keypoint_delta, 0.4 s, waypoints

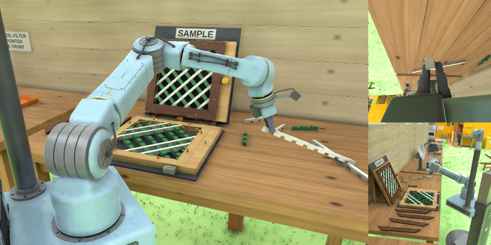R 273 362 855, 35 94 5, -15 0 99, 11. Base. Camera 524, 0 37 93, 100 0 0

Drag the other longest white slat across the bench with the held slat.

R432500471498500510502500488 B500500500
